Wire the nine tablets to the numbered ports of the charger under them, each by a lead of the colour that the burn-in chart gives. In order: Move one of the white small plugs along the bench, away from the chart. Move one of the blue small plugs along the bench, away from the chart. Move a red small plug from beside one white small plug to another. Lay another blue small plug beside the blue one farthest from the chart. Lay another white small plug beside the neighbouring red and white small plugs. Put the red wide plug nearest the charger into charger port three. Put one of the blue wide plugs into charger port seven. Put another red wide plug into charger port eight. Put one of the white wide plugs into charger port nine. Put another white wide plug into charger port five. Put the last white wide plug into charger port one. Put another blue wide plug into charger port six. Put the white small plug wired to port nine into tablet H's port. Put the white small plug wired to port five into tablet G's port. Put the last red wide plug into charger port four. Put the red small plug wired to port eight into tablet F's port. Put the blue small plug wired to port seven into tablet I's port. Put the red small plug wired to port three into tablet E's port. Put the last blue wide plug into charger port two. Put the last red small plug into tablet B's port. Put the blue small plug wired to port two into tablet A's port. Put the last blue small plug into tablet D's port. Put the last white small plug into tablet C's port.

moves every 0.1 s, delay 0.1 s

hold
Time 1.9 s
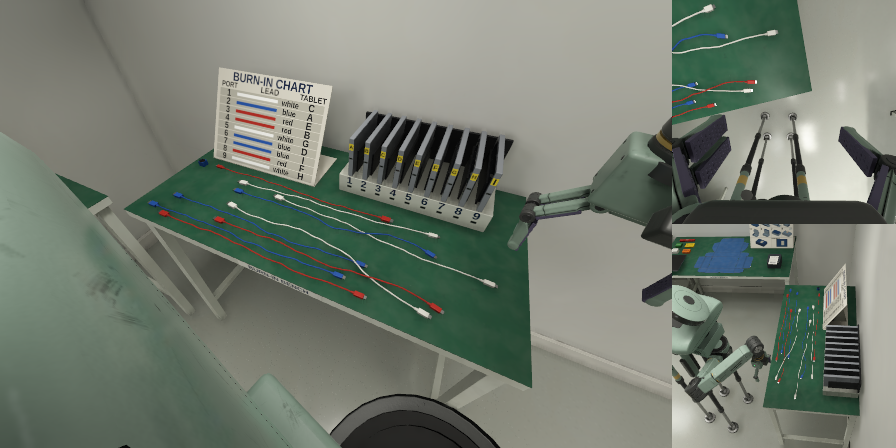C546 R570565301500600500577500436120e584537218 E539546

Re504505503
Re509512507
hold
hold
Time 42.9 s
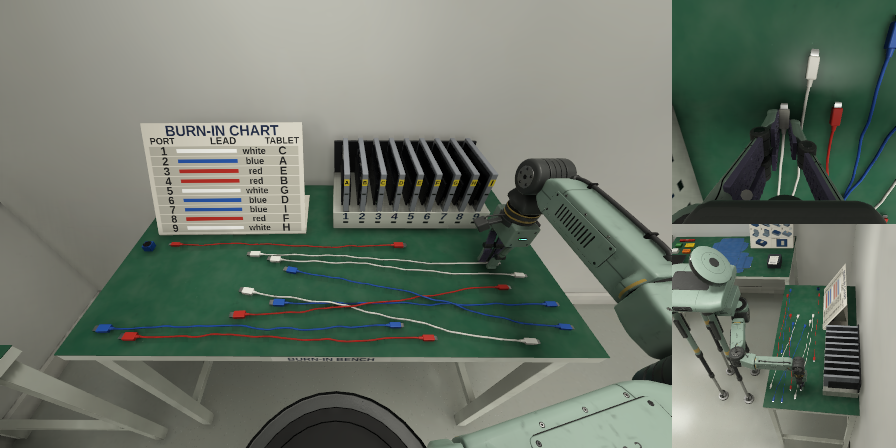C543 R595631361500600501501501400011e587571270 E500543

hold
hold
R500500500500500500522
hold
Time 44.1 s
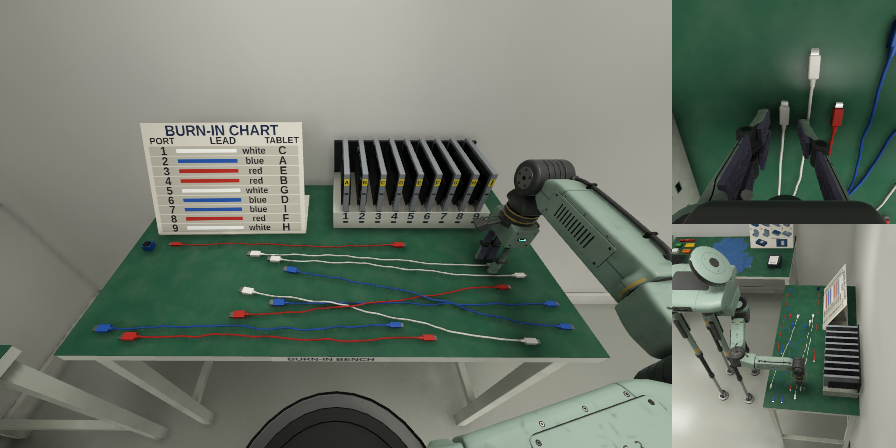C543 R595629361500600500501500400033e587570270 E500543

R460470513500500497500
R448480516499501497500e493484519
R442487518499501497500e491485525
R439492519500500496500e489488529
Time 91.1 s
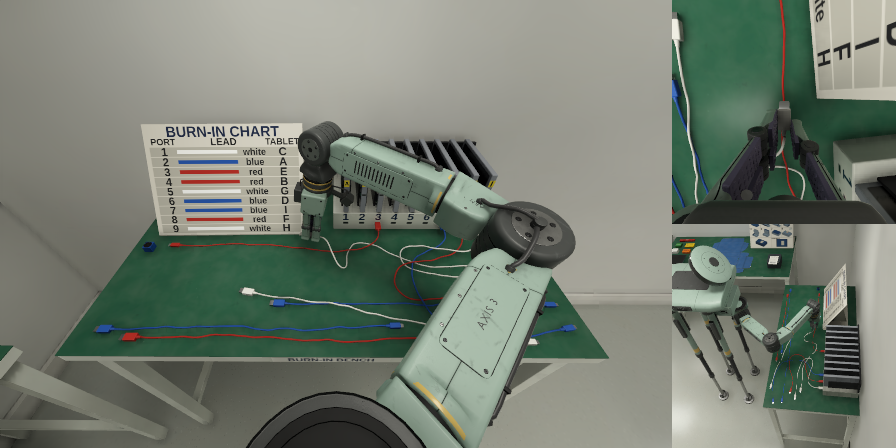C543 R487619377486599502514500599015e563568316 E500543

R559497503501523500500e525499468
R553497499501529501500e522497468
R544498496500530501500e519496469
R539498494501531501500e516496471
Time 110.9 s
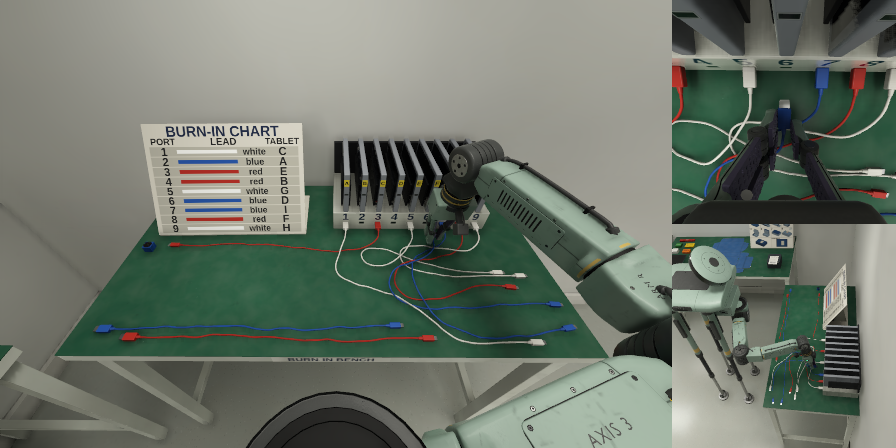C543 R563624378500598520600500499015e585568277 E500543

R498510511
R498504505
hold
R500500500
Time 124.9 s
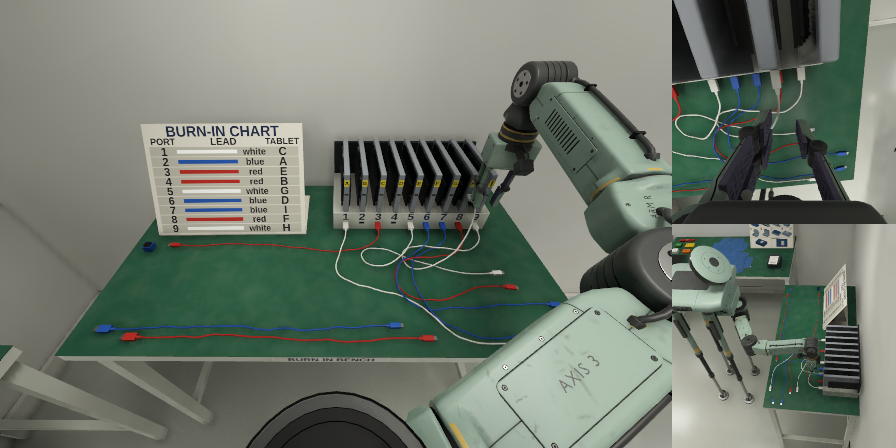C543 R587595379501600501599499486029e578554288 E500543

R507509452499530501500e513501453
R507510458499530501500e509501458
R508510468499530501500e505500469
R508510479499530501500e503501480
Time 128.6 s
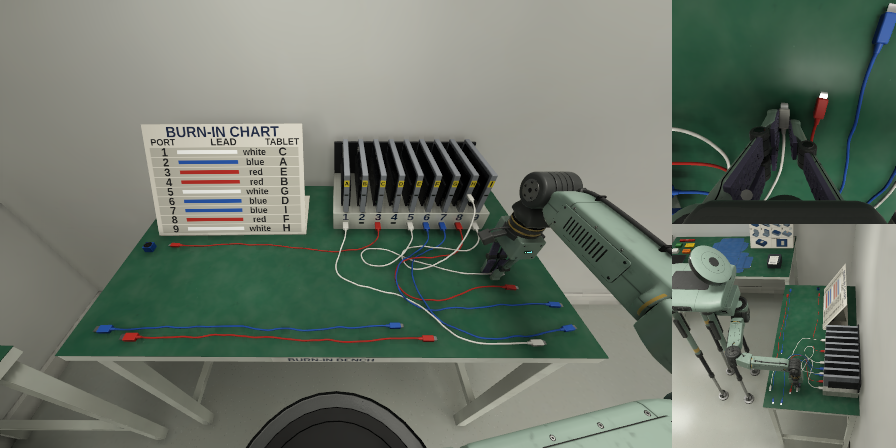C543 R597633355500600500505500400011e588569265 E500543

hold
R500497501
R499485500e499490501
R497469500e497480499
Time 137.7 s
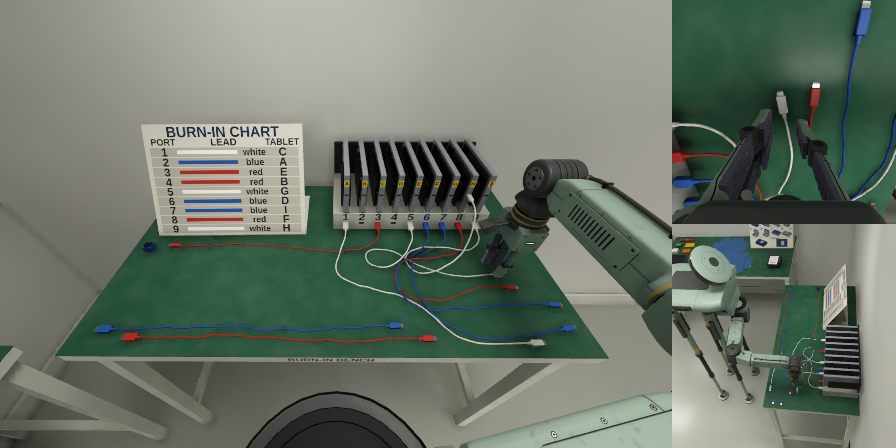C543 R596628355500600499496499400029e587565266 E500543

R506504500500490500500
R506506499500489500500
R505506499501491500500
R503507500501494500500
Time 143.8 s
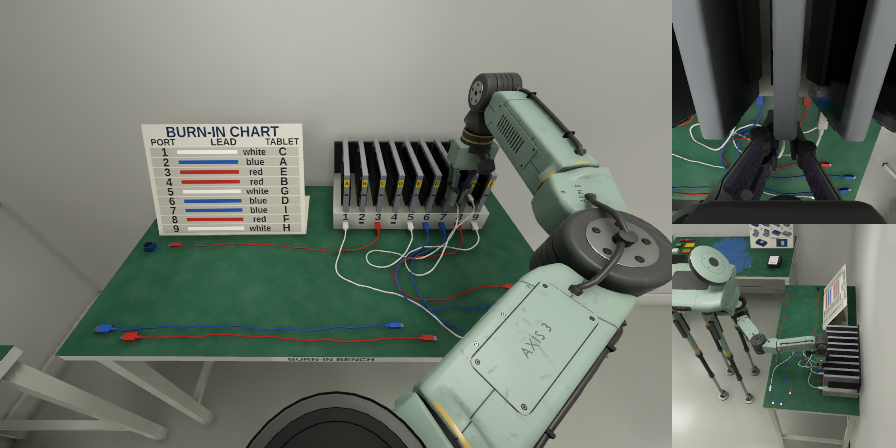C543 R575603391500600498600500501011e571559303 E500543

R499500501
R499500500
hold
hold
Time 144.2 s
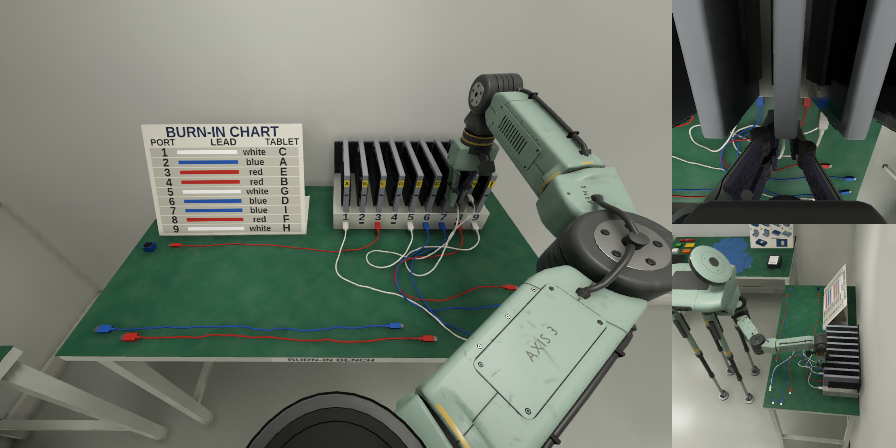C543 R575603390501600500600499501011e572558301 E500543

R500500500500500500522
hold
hold
hold
R500500500
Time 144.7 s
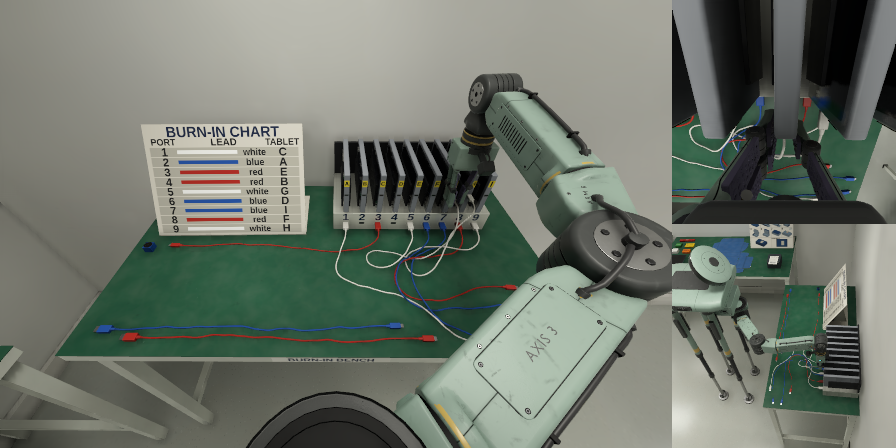C543 R575603390501600500600499501022e572558301 E500543

hold
R499498499
R496488493500499500500
R491477486500498500500
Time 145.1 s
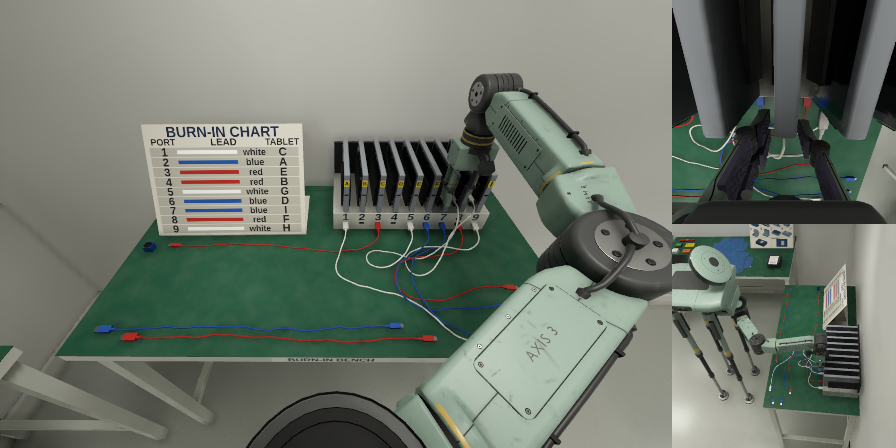C543 R574603390501600500600499501033e572558301 E500543

R475478480501494501500
R457486476501489501500e509491480
R445495475501486500500e508494482
R442501477500486500500e505498489
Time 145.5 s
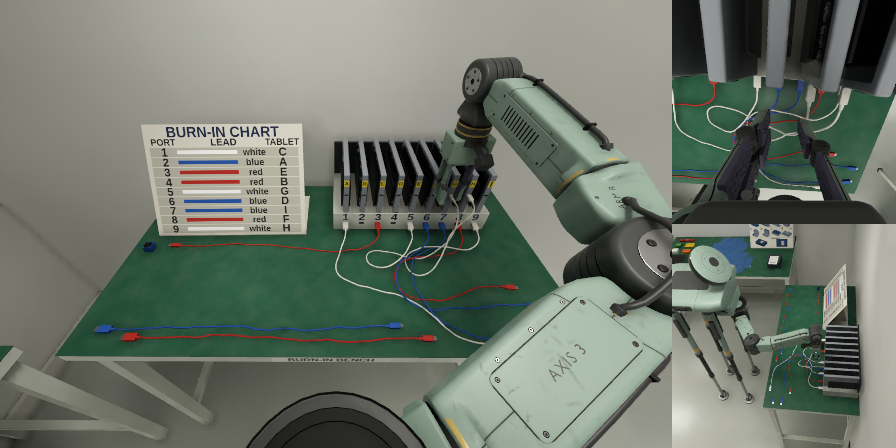C543 R563594382500600501599500511033e575554294 E500543

R442505478500486501500e503502495
R442505478500486502500e501502499
R441505477500485502500e499502503
R440504478501485501500e497501507
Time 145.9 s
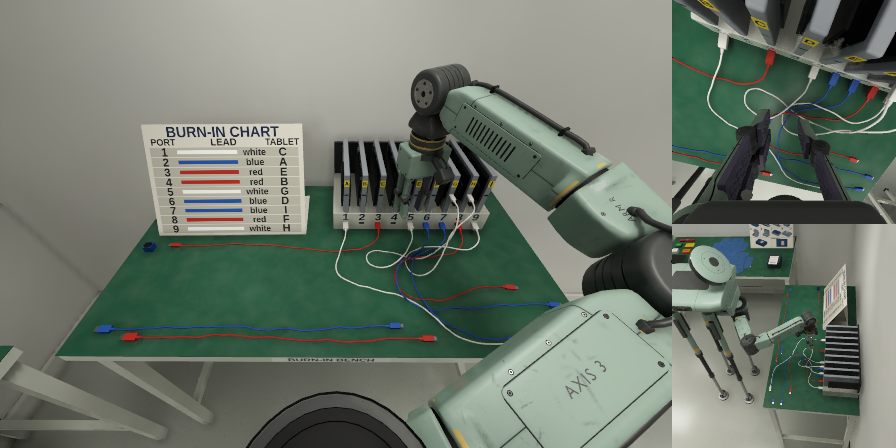C543 R538596372500600503595499532033e577554291 E500543

R441505478501485501500e494500511
R440505477500485502500e492500515
R439505477500485502500e489499519
R439504478500485502500e486499523
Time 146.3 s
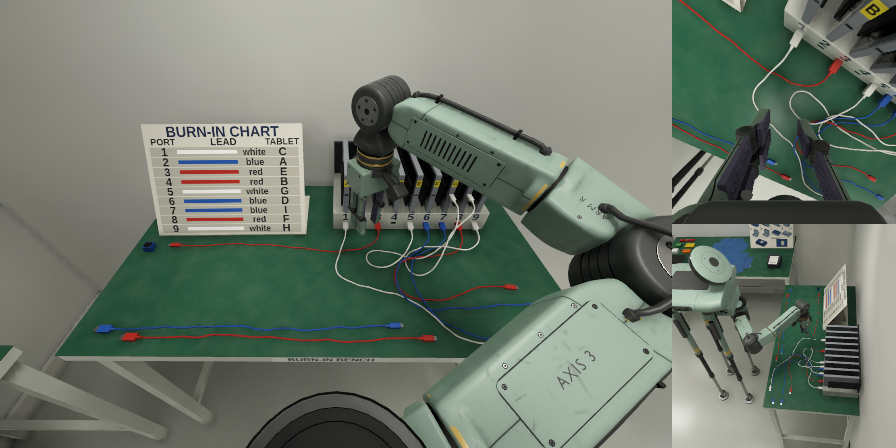C543 R512597362499600504585499552033e574553295 E500543

R440504478501485502500e482499526
R440505478501485502500e479498528
R440505477500485501500e474497531
R440505477500485501500e470496532
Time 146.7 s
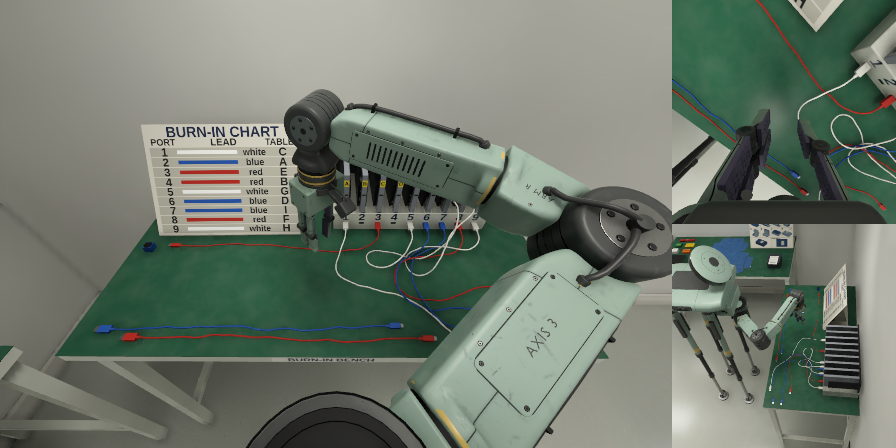C543 R486600352496600505571499570033e567552306 E500543

R441504478500486502500e467497532
R440504477500485502500e463496532
R442505478501485502500e459496530
R441504478501485502500e455497529
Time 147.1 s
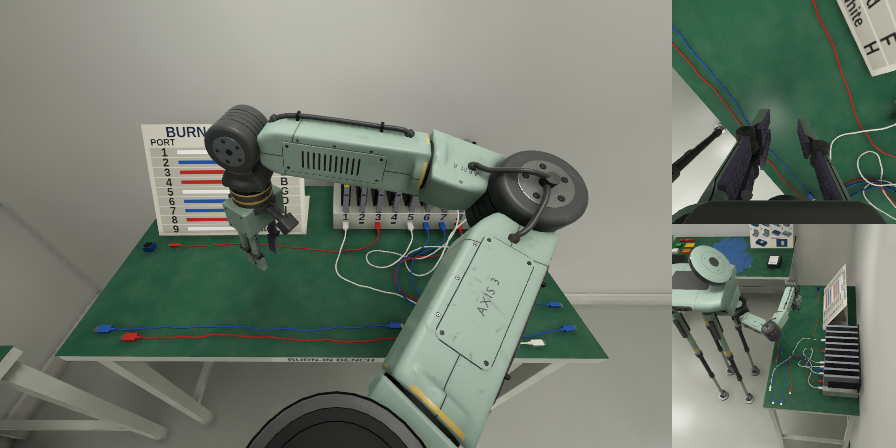C543 R460601342494600505554499584033e551550320 E500543

R440504477500486502500e450497527
R439504477500486502500e447500525
R441504478501485502500e446501521
R441505478500485502500e444501517
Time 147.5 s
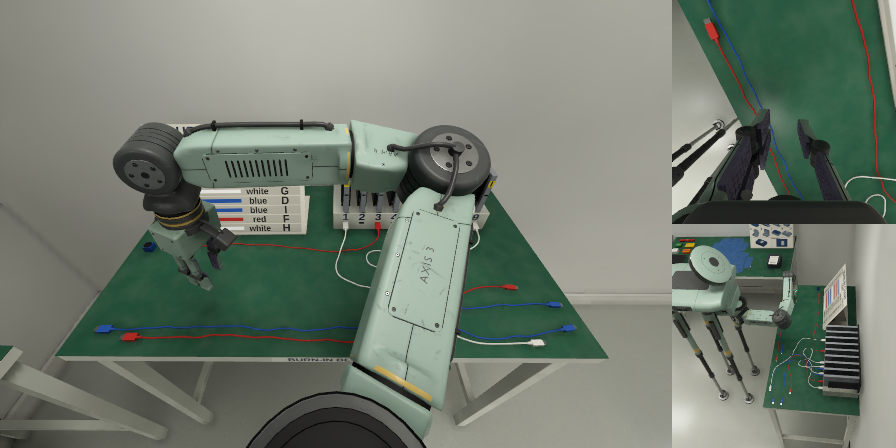C543 R434603332492600504534499594033e529548332 E500543

R441505477500486502500e444503513
R443508478500486502500e444505509
R448517480500487502500e450508506
R458527485500490502500
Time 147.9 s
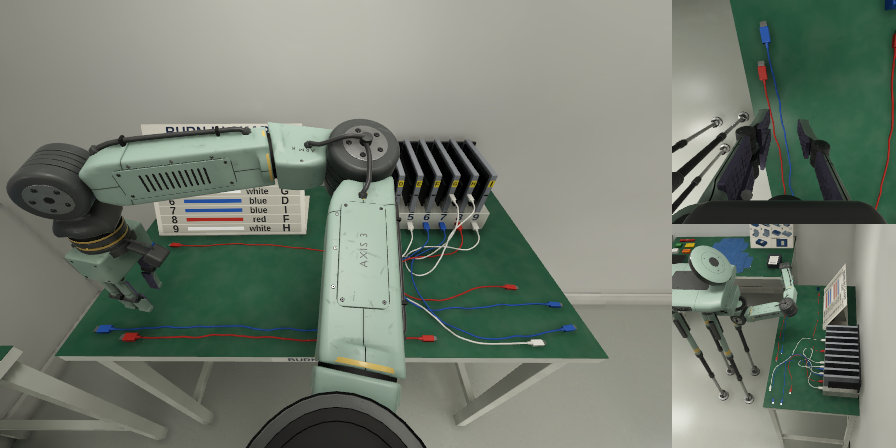C543 R408606322489599502513500599033e503549338 E500543

R474533491501494502500
R487534496501497502500
R496528500
R499521500500499501500
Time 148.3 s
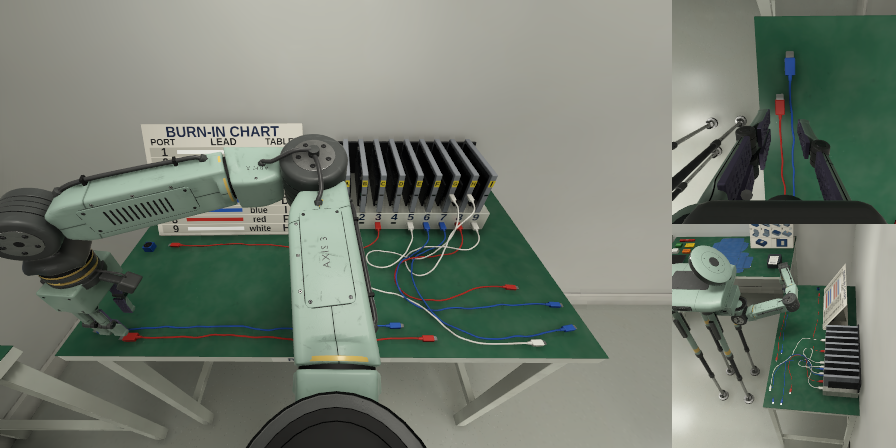C543 R396619317488599501502499600033e490556340 E500543

R501511500e502503501
R501504500
hold
hold
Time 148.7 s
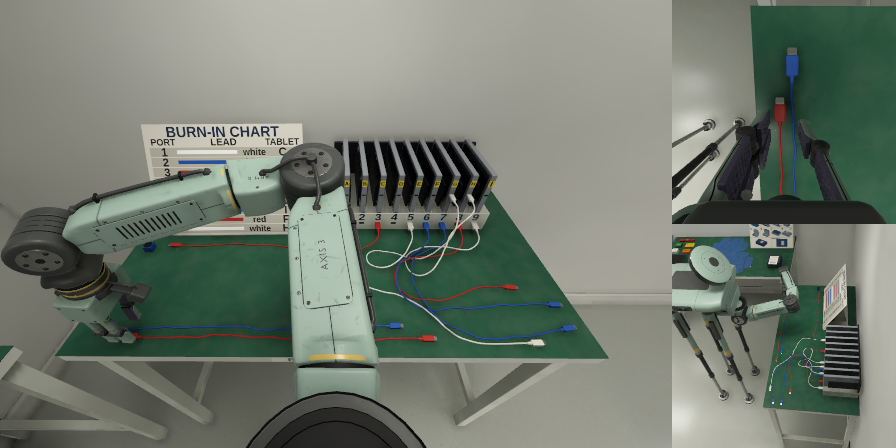C543 R395625317487599501501499600033e490558341 E500543

R500505498499500500490
R500510496
R500513497
R500512499
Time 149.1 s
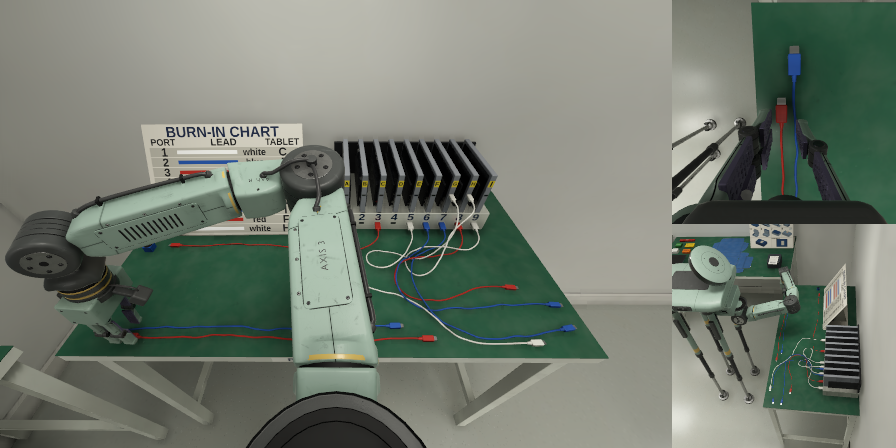C543 R395627316487599500501500600026e490560341 E500543

R500510499
R500508500
R500506500
R500503500
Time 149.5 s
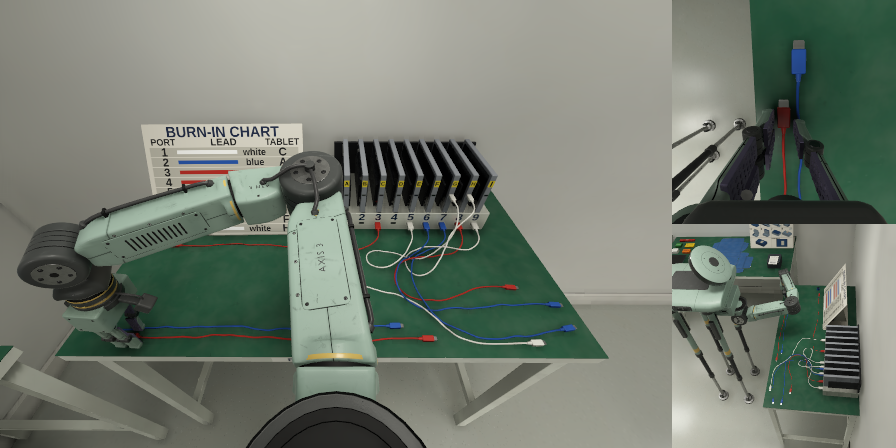C543 R395631315487599500501500600023e490562341 E500543

R500502500
R500502500499499500500
hold
hold
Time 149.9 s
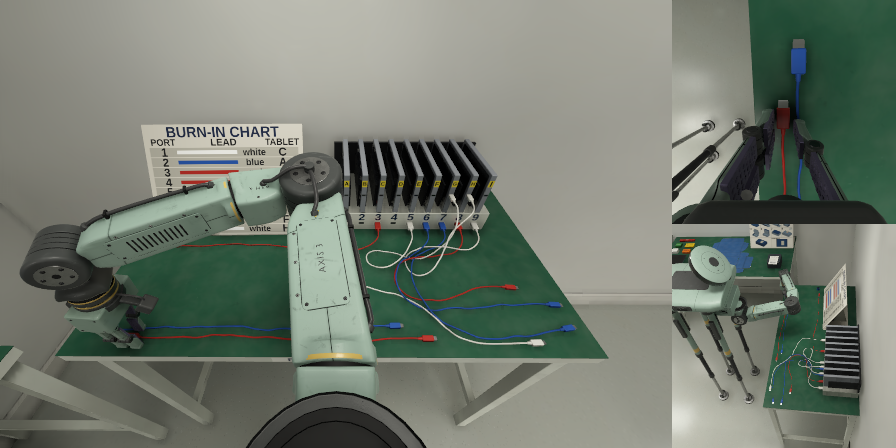C543 R395632316487599500501500600023e490563342 E500543

R500502500500500500477
hold
hold
hold
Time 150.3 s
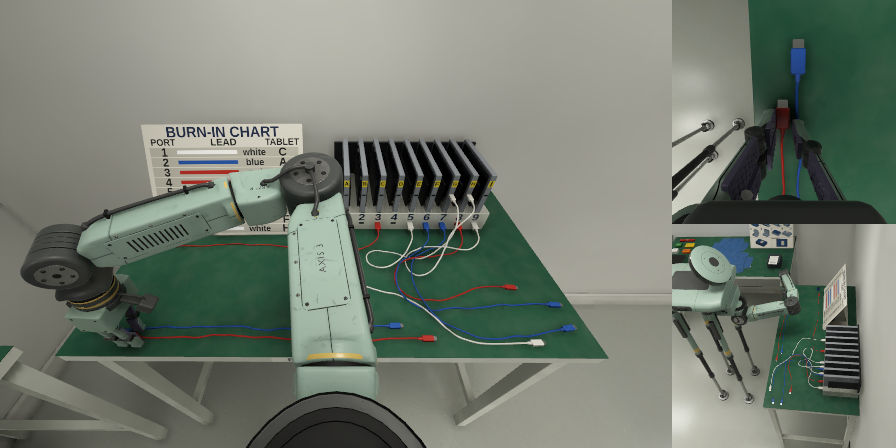C543 R395632316487599500500500600016e490563341 E500543

hold
hold
hold
hold
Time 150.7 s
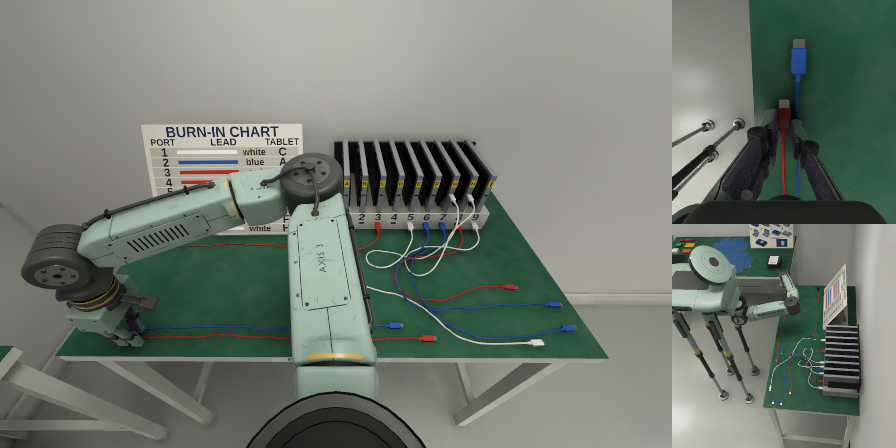C543 R395632316487599500500500600015e490563341 E500543

hold
hold
R505488499e506491499
R512473500e514484498
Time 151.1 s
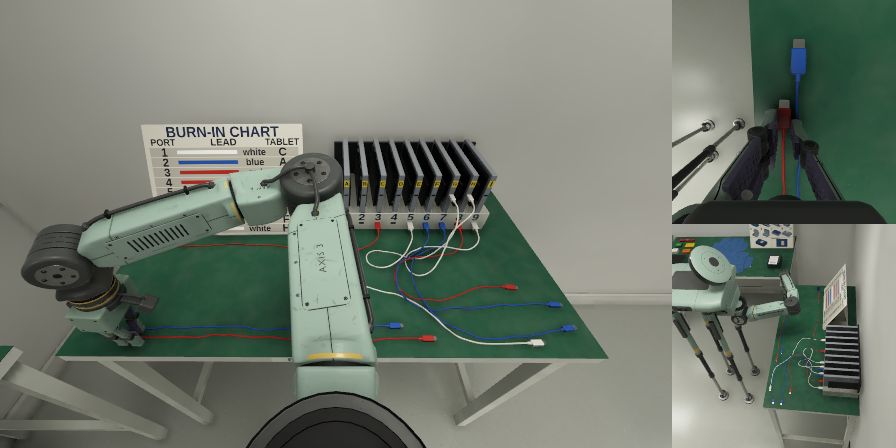C543 R395632316487599500500500600015e490563341 E500543

R519458501500501500500e521478496
R525452503500503500500e528476495
R536456508500506500500e540478493
R547466513499510500500e551484491
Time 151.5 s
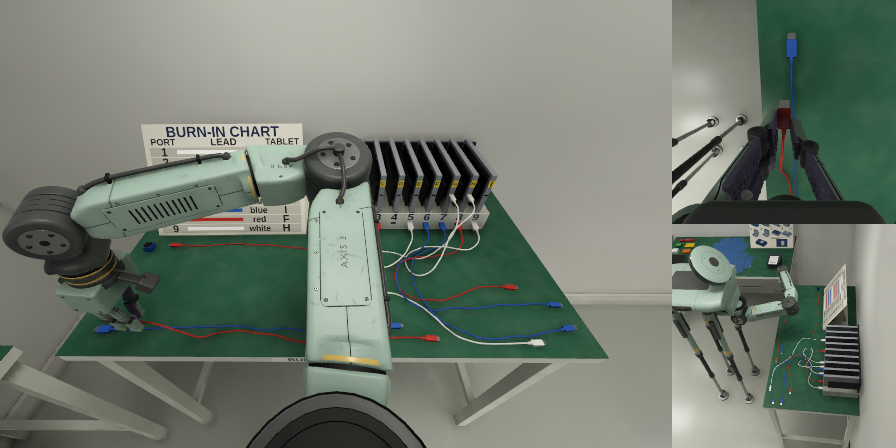C543 R405614316486599501504500600015e499554340 E500543

R554482518499515500500e558493489
R557494522500518500500e561497485
R558502524500520500500e562502481
R558505525500520500500e560504477
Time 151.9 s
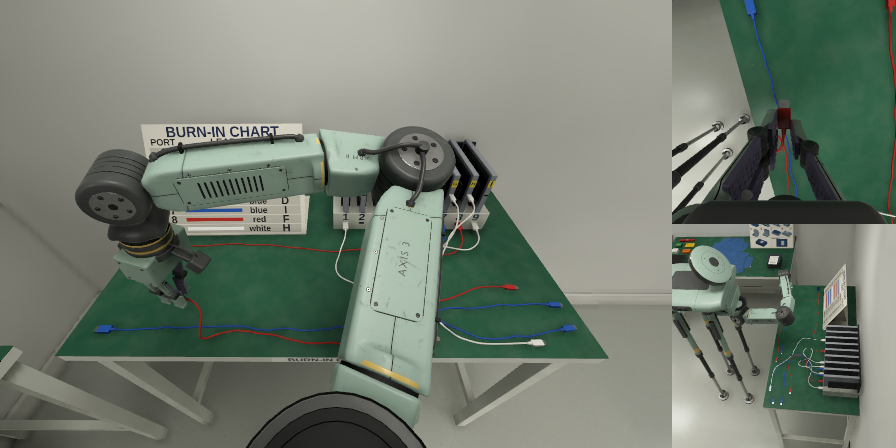C543 R429607325485599504527500596015e524550335 E500543

R557505524500519500500e556505473
R558505524500520500500e555506468
R558505524500520500500e550507465
R557505524500519500500e544507464
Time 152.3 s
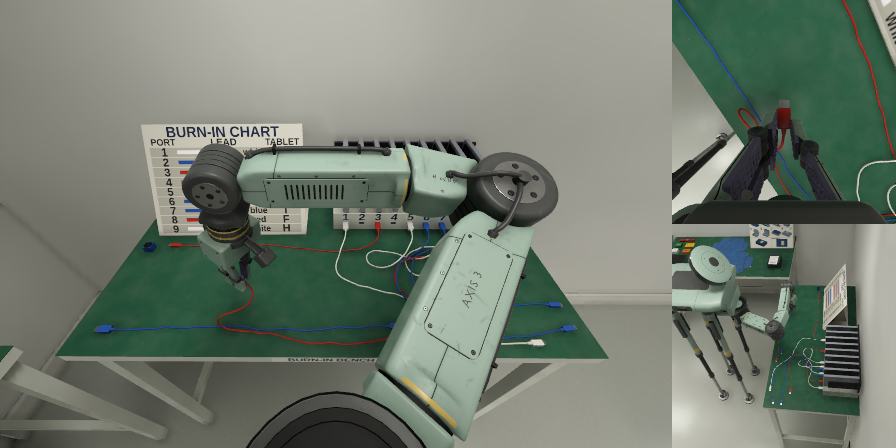C543 R454609335485599508554501584015e550553323 E500543

R558505525501520500500e542507461
R557505524501520500500e536507461
R558505524501520500500e530507462
R559505525501520500500e527506462
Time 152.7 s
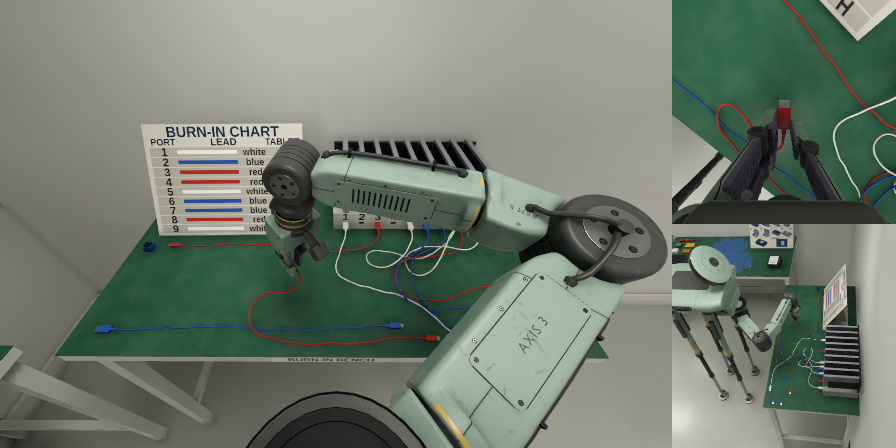C543 R479611346488598513576501565015e568556306 E500543

R559505525501520500500
R556505523501519500500
R557505524501520499500e514505473
R557505524501520499500e511502476
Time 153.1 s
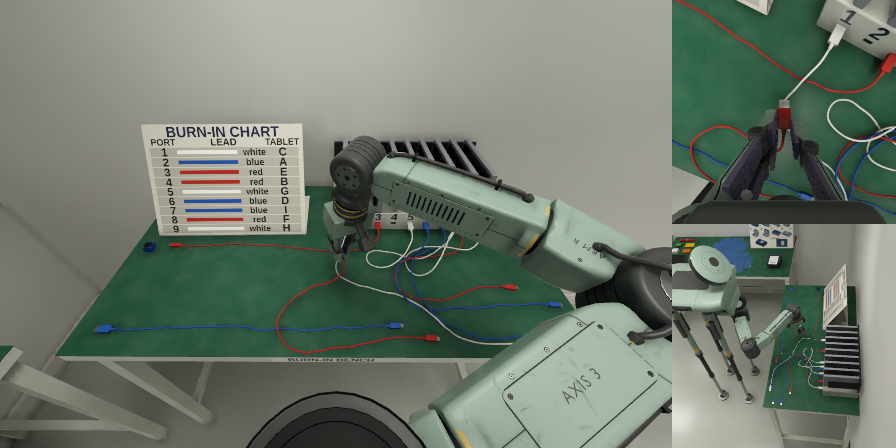C543 R505614356491598517592501539015e579560290 E500543

R556505525502519499500e508503481
R555507525502519500500e506504485
R549511528501517500500e503504494
R541515530501514499500
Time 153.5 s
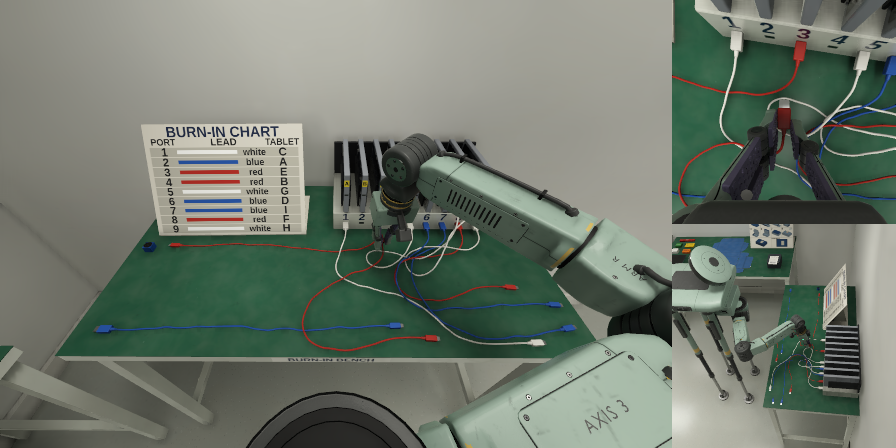C543 R530616367497598520599501510015e583562281 E500543

R526519529501509499500
R514522527501505499500
R504519521
R499514515
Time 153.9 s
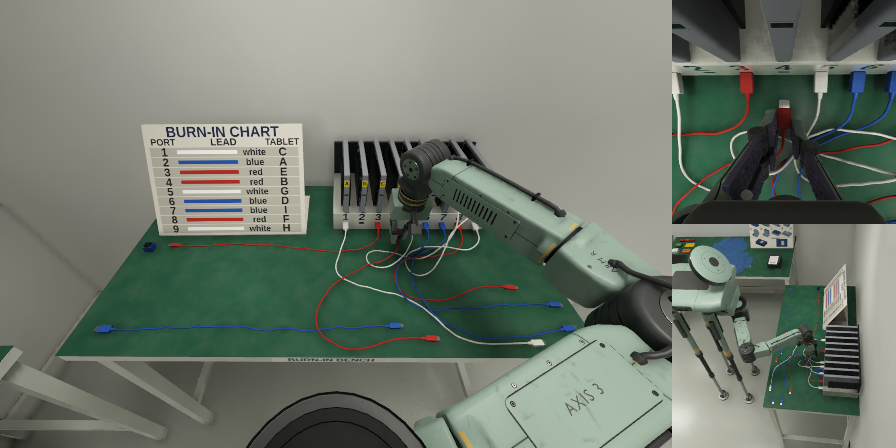C543 R540625379500598520600501498015e582567285 E500543

R498507508
hold
hold
hold
hold
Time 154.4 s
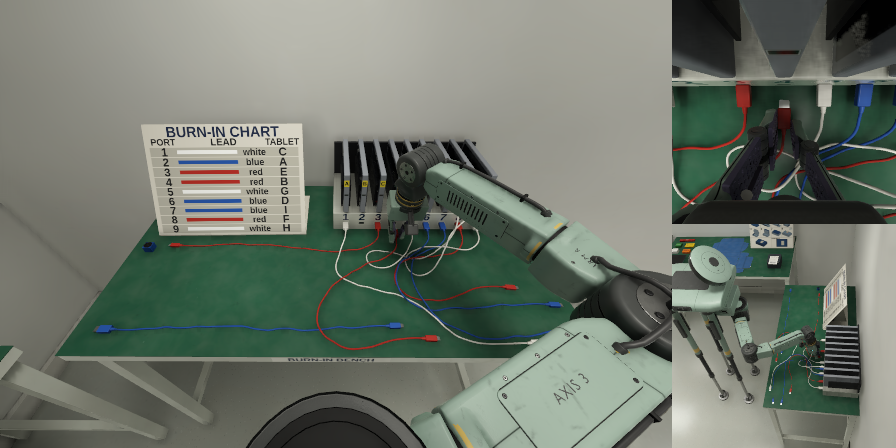C543 R540628382500598521600500498015e581569289 E500543

R500500505
R500499510e496497508
R500499510
R500499508
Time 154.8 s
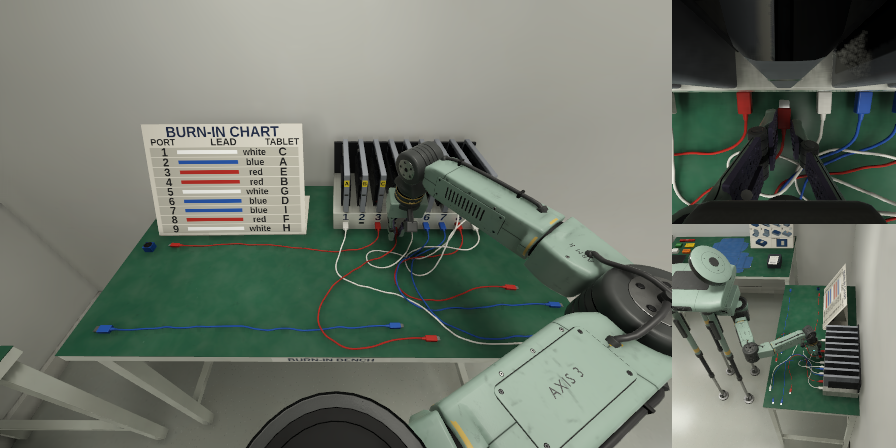C543 R540627385500598521600500498015e580568290 E500543

R500500507
R500500508
R500499509501499500500
R500499510
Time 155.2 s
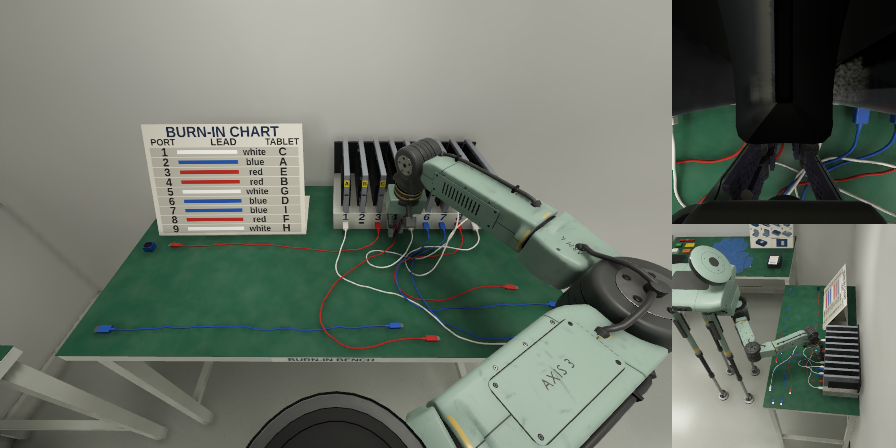C543 R540627388500598521600500499015e579569293 E500543

R500499510
R500499510
hold
R500500507
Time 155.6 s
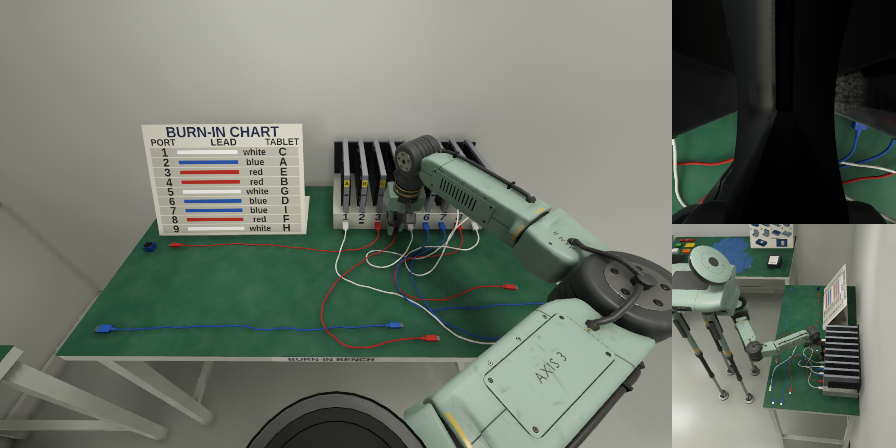C543 R540627390500598519600500499015e578569296 E500543

R500500504
R500500502
R500500501
hold
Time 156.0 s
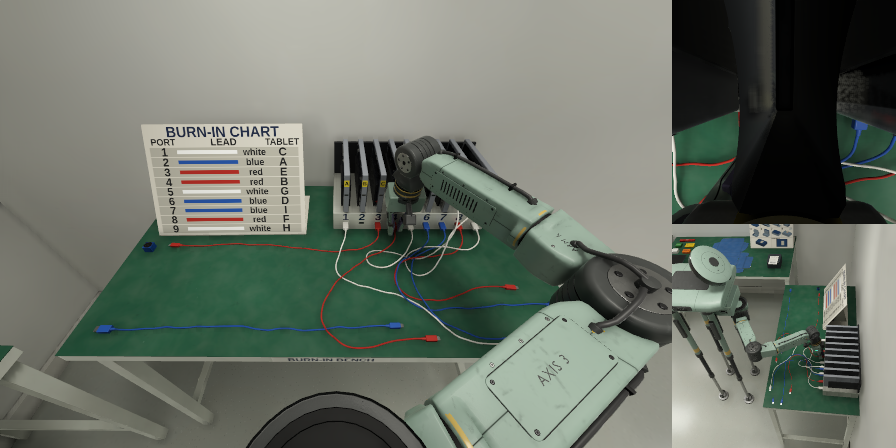C543 R540627389500598521600500499015e578569295 E500543

hold
R500500500500500500500
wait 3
R500500500500500500514
hold
hold
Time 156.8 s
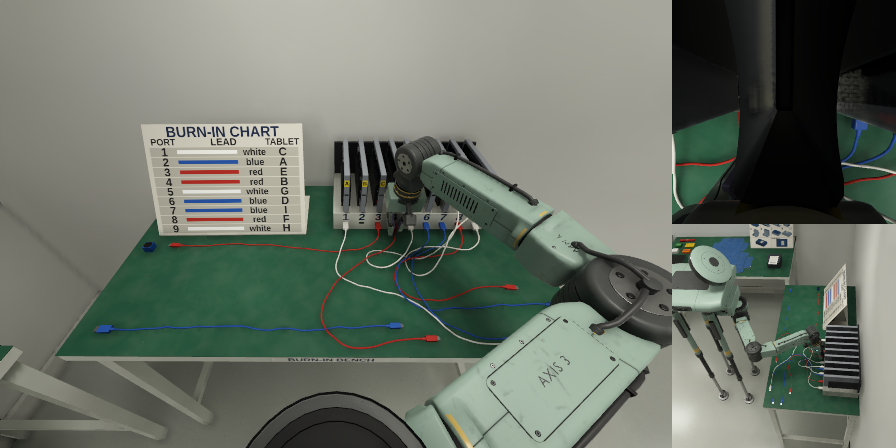C543 R540627389500598521600500500015e578569294 E500543

hold
hold
hold
R500495497500501500500
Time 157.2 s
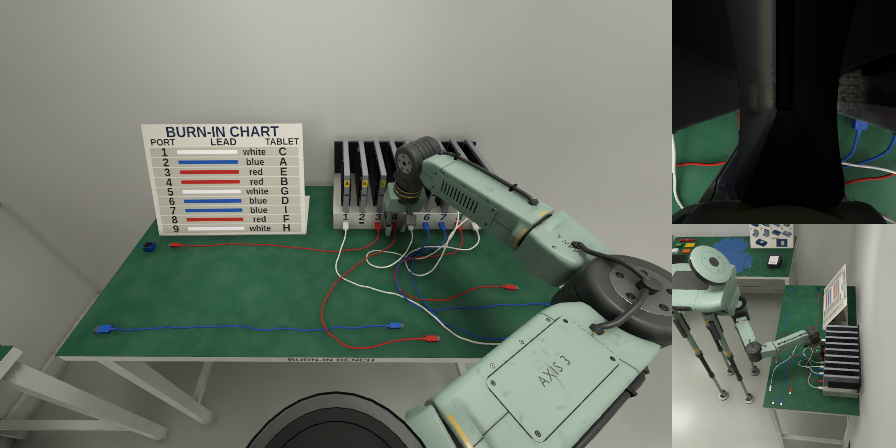C543 R540627389500598521600500500029e578569294 E500543

R501483491
R503472481500503500500
R509466468500508500500e510479470
R515466456499513501500e511477461
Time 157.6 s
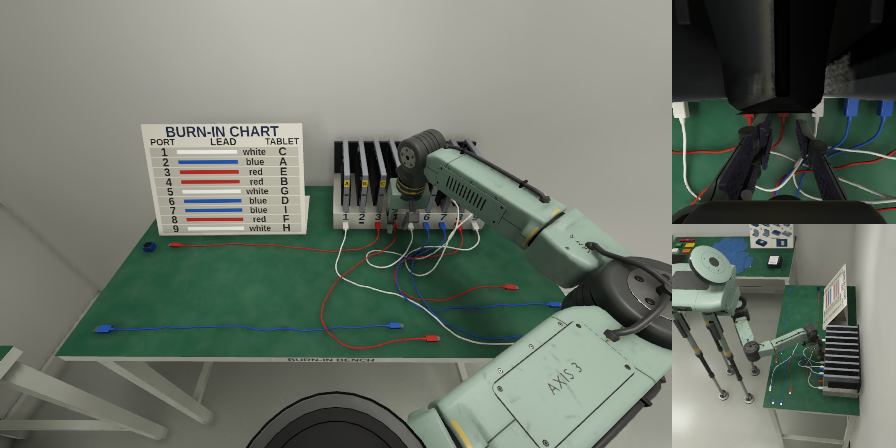C543 R541621385501598521600500497029e580566291 E500543

R519469451498516501500e510480457
R522473449497519501500e508482455
R526475449496522501500e505482455
R530478451496525501500e502483455
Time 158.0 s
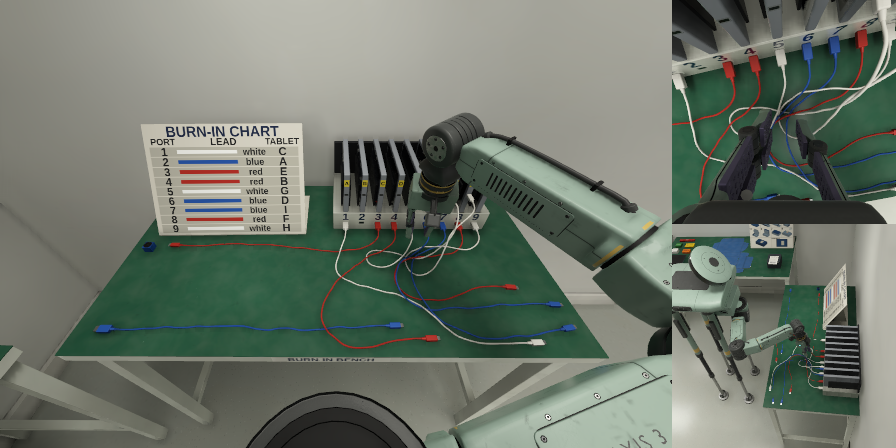C543 R548607364505598519596501474029e584557271 E500543

R534482457496528502500e500487459
R536487464496529503500e498489466
R537490470496530503500
R537493474496531503500
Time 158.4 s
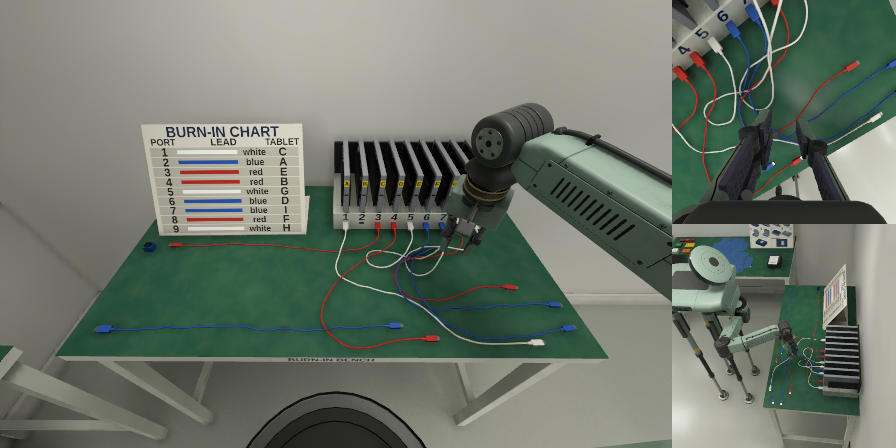C543 R563599345508599512578501438029e585551253 E500543

R538495478497531503500
R538498484498531503500e496493486
R537503491498530503500e497494495
R536509501498530503500e500499506
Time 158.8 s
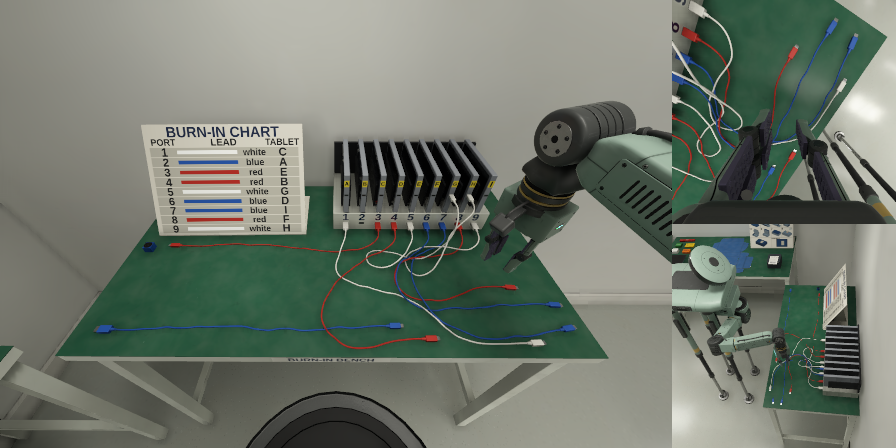C543 R579596336506600504541501409029e583548244 E500543

R537518514499530503500
R534527522500527503500
R528538523500522502500
R520544520500516501500e506520520
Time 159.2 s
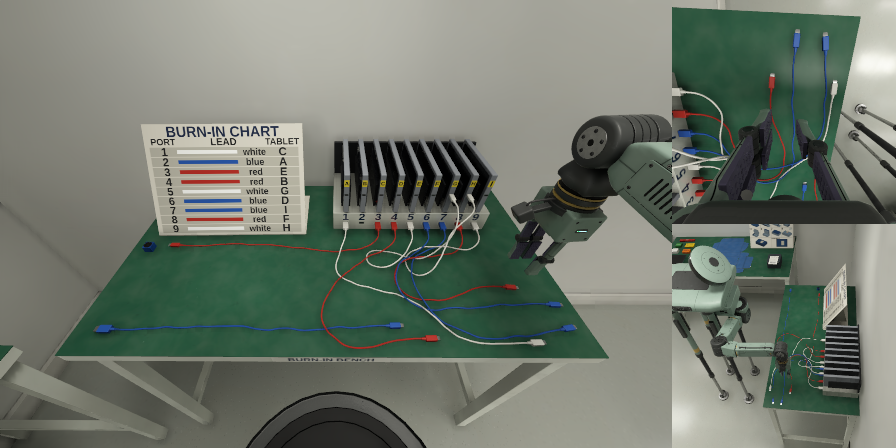C543 R595603340501600500498500400029e585551250 E500543

R510541512501508500500e504516509
R504535505501503499500
R500527502
R499519501
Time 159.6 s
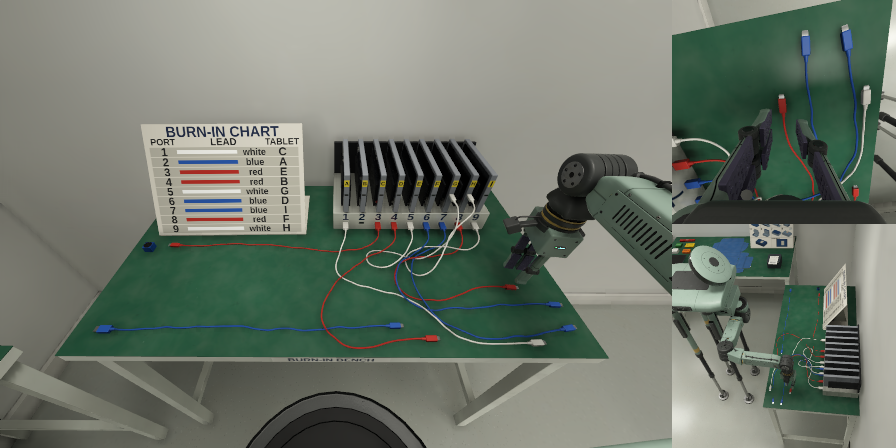C543 R601621345500600500482500402029e587559256 E500543

R500509500
hold
hold
hold
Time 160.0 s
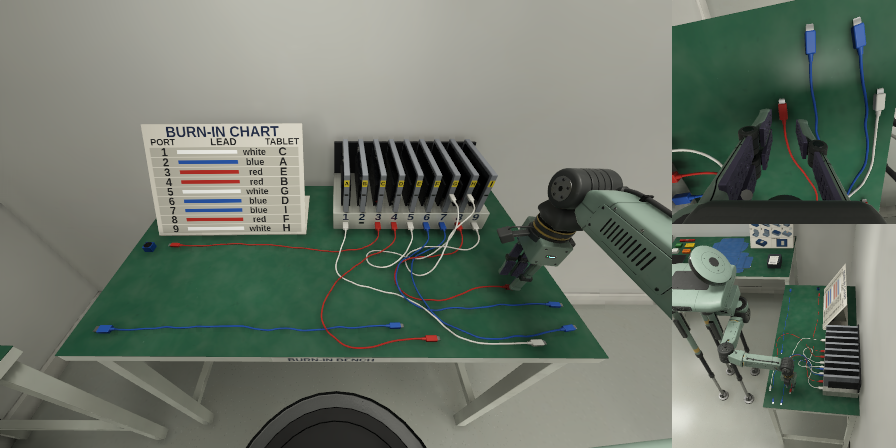C543 R601626345501600500482500402029e587562256 E500543

hold
hold
hold
R500500501
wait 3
R499505499500496501490
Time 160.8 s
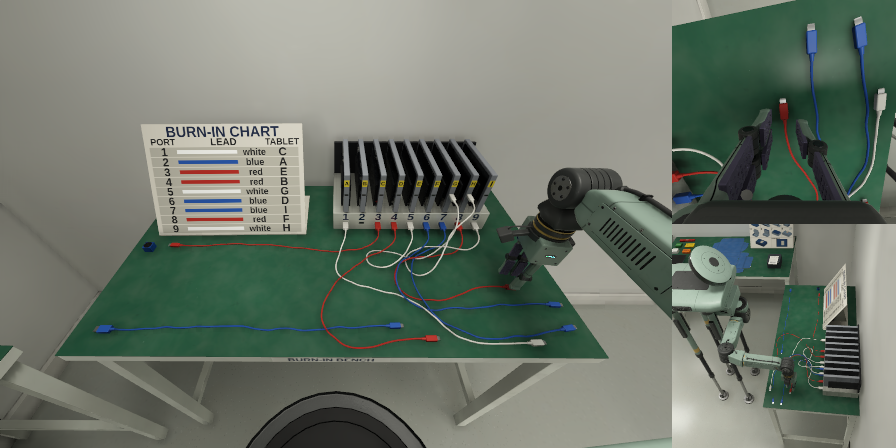C543 R601626346501600500482500402029e587562256 E500543

R498510499500492501500
R499513499500493500500
R500512499500496500500
R500510500
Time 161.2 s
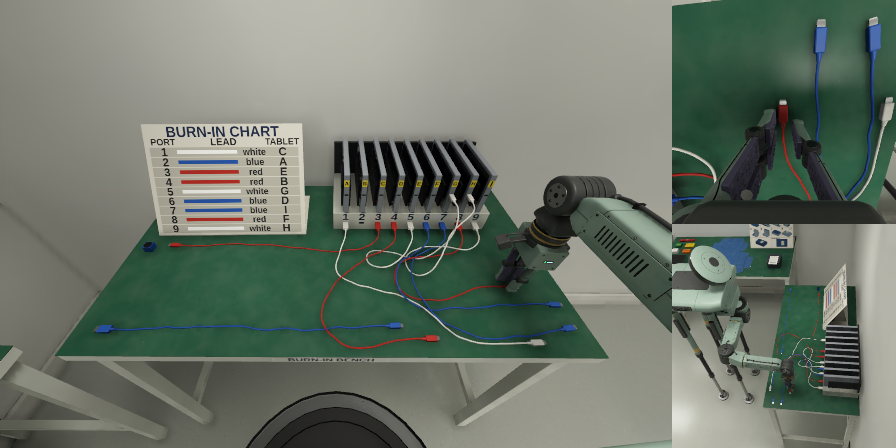C543 R600630345500600500491500400019e588564256 E500543

R500508500
R499505500
R500503500
hold
